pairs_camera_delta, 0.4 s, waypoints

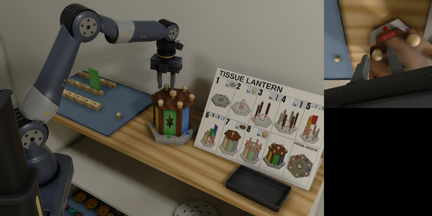R 16 -85 1412, 0 85 53, 95 17 -27, 38. Base. Camera 842, 1 -85 -53

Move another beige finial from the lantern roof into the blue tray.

position x=+0 y=+3 z=+2 grip=-38
